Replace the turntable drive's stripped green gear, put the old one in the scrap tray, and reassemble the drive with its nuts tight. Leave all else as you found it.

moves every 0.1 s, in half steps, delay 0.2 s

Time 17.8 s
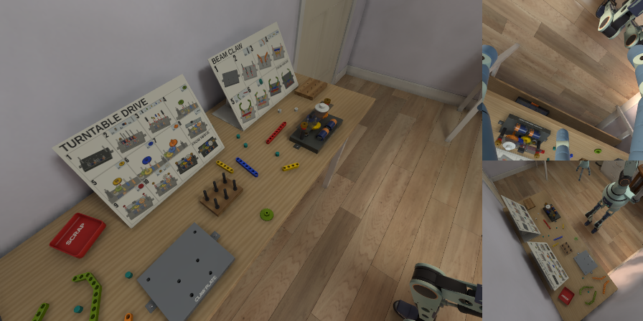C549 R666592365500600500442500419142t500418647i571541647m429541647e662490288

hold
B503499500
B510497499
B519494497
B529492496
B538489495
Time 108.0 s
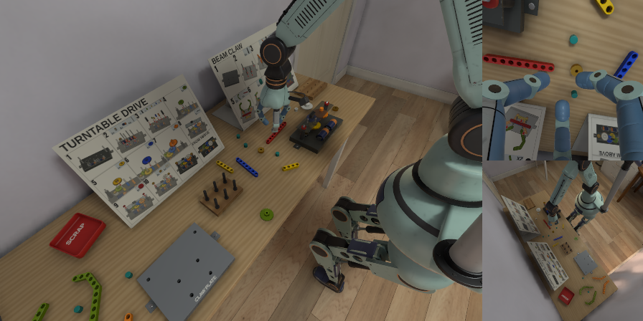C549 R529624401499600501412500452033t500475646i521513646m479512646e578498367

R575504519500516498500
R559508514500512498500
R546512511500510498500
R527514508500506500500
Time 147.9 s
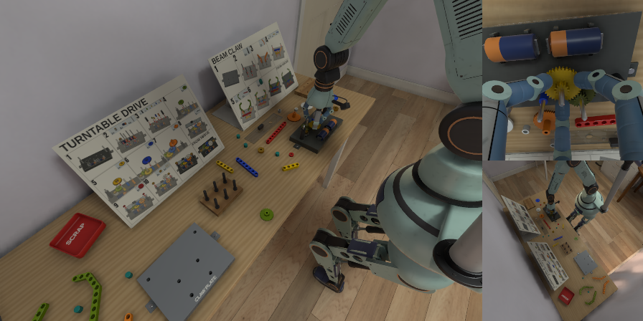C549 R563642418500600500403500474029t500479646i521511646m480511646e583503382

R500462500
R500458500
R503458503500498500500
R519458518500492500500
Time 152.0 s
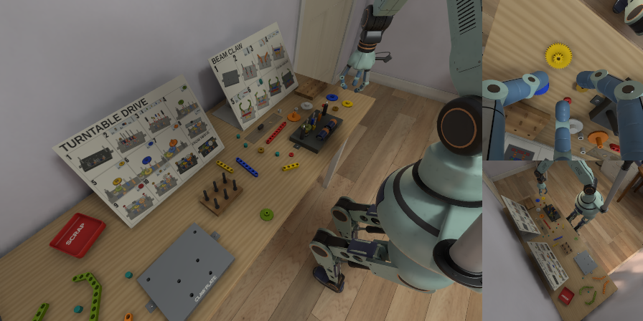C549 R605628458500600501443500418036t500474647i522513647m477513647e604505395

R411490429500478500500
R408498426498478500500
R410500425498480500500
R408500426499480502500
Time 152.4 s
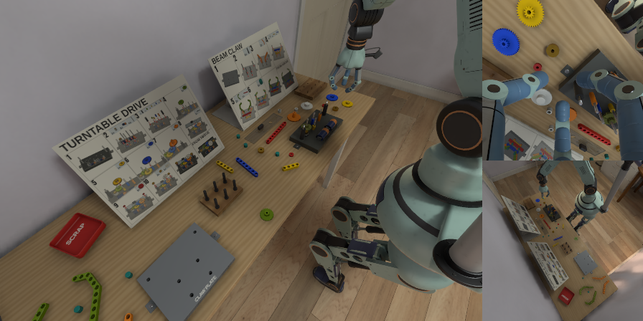C549 R584624441501600501458501409036t500474647i522513647m477513647e597499383

R408502426499478502500
R412502427498480500500
R420508435498482500500
R431516445499484502500
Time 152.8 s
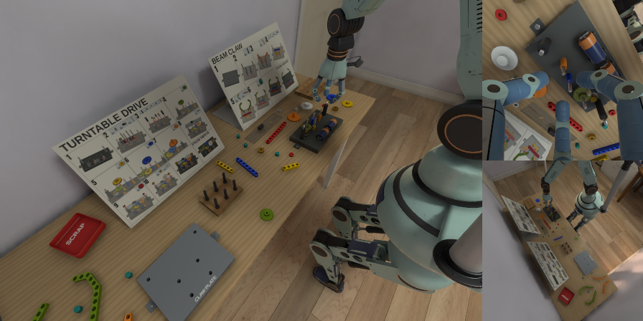C549 R565624425501600501473501404036t500474647i522513647m477513647e591496375

R449530459499486502500
R467542473498488500500
R485550489
R495554497
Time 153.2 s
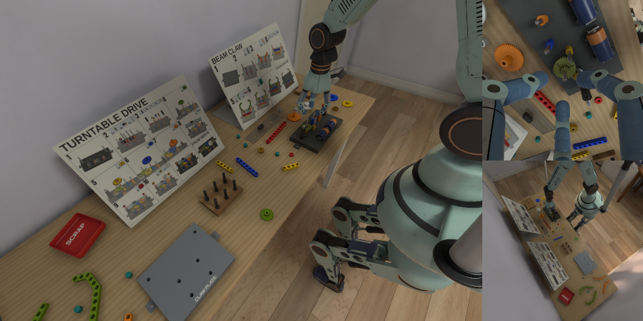C549 R556630418501600500482500402036t500474647i522513647m477513647e585498375

R502556500
R502552500
R500536502
R500522500
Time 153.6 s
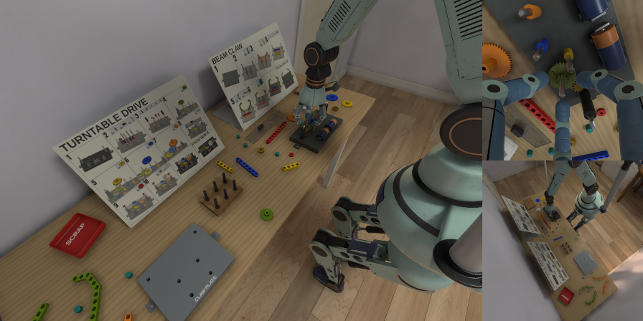C549 R555642417501600500482500402036t500474647i522513647m477513647e580504382

R500510500
hold
hold
R500500500t500506500i496497500m505497500
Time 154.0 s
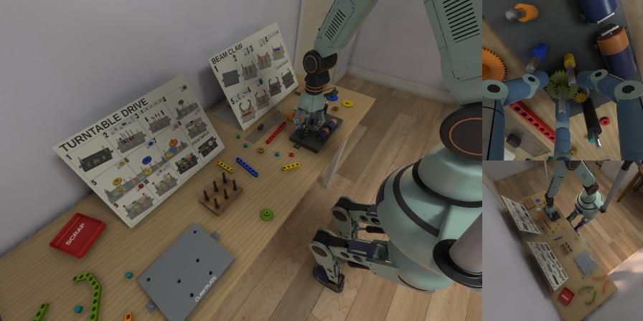C549 R555644418500600500482500402036t500474647i522513647m477513647e579506383

hold
Rt500506500i495497500m506497500
Rt500503499i497498499m504498498
Rt500506497i492496496m509495496
hold
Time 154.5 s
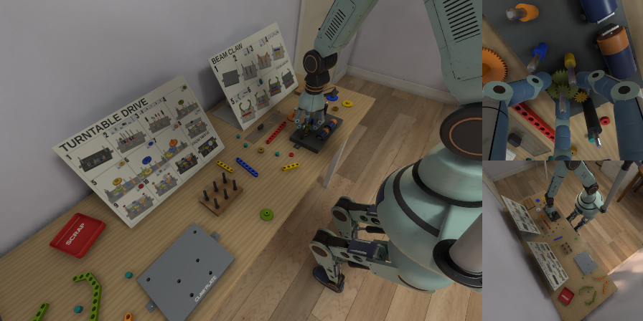C549 R555644418500600500482500402029t500478647i520511647m481511647e579505383

Rt500507498i492495497m508495497
Rt500506498i491495497m509495496
Rt500507498i490495496m510495496
R500502500t500507497i489494495m511494495
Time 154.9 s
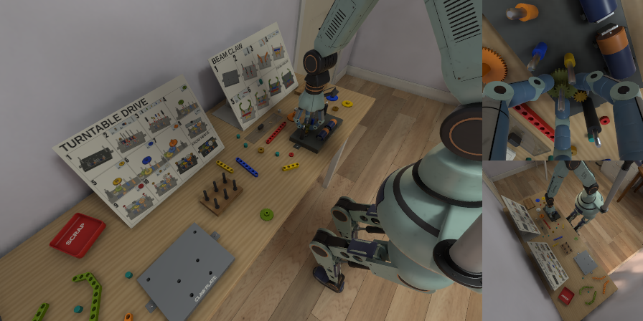C549 R555644417500600500482500402024t500481646i518510646m482510646e579505383

R500500500t500508496i488493494m512493494
Rt500509496i487493494m513493494
Rt500510496i486492493m514492493
Rt500511495i485492492m515491492
Ri484491491m516491491
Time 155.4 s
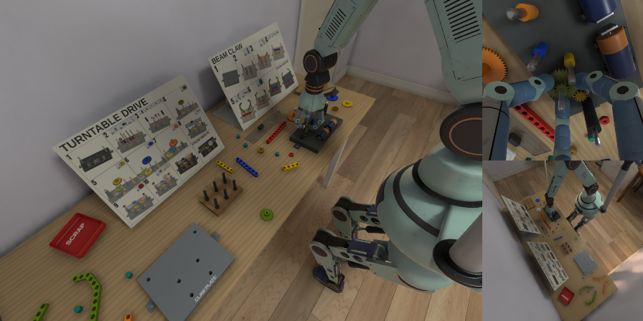C549 R555644417500600500482500402024t500481646i518510646m482510646e579505383

R500498500
R500490500
R500478500
R500466500
R500458500
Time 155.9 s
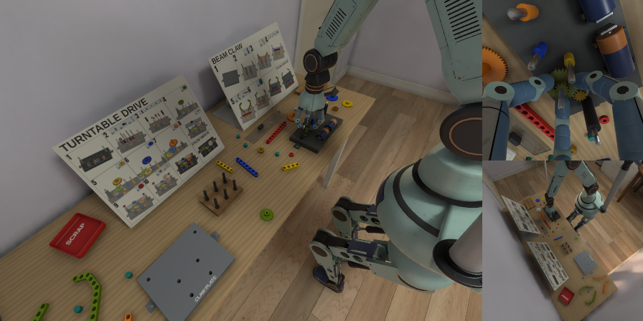C549 R555642417500600500482500402024t500481646i518510646m482510646e580504381

R500452500
R498452499500502500500
R489446490500514500500
R478444477500526500500
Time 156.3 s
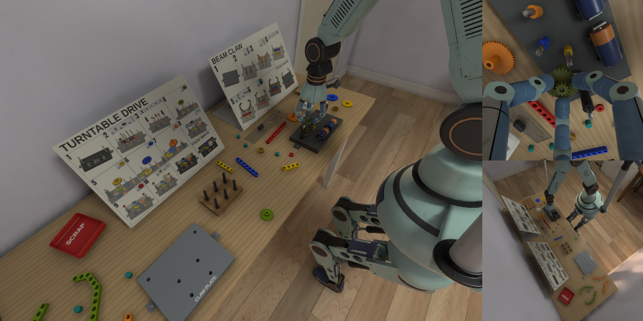C549 R555633417500600500482500402024t500481646i518510646m482510646e584499376

R455456451500538500500
R434474432498544500500
R425488422498546500500
R425498422498548500500
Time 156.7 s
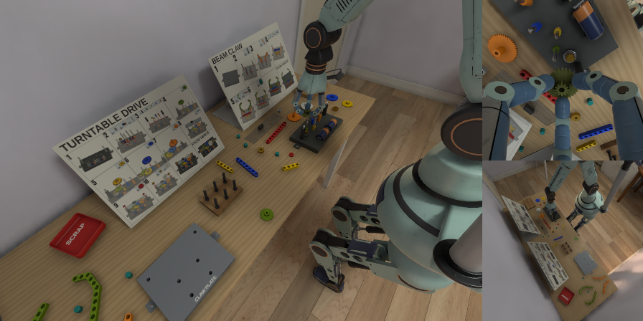C549 R548623410500600501461501408024t500481646i518510646m482510646e586494367

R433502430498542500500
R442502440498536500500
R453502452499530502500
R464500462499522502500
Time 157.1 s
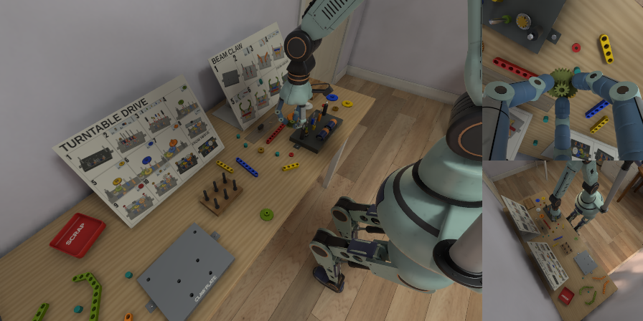C549 R532622393501600501431501428024t500481646i518510646m482510646e582495363

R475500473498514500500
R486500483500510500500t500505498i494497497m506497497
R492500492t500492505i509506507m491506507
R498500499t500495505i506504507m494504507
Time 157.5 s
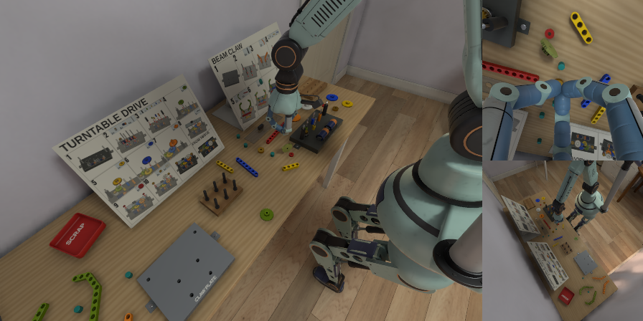C549 R526622387500600500423501436000t500490642i507503640m494503640e579495361

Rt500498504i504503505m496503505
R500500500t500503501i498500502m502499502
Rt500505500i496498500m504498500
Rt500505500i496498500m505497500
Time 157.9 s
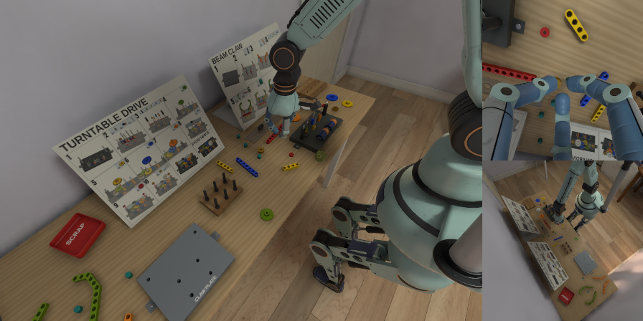C549 R525622386500600501422500437011t500486647i512507646m488507647e579495361

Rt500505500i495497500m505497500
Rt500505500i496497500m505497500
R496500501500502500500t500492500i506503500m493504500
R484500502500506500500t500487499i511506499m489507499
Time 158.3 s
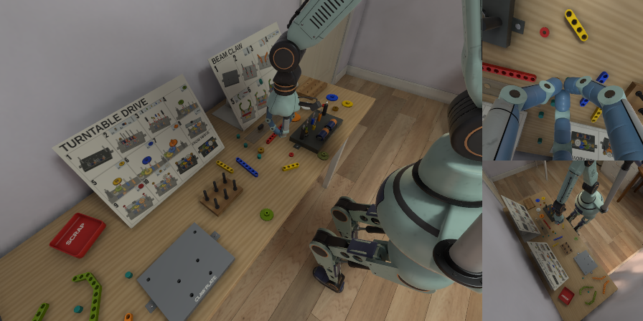C549 R525622386500600501422500437001t500492647i508505647m493504647e579495361

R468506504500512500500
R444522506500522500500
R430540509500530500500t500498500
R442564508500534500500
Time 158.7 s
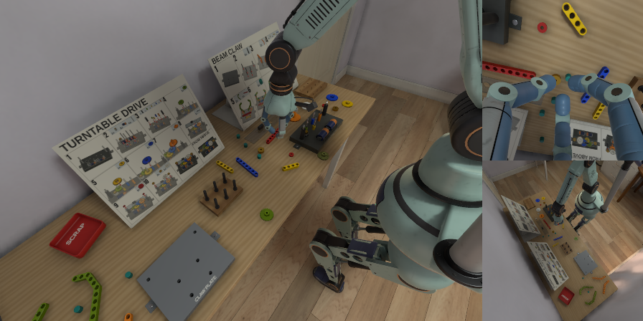C549 R520623387500600501418500443022t500480646i517509646m484510647e574499363

R466578504500534502500
R486574501500528502500
R496560499500522502500
R500540500500516502500
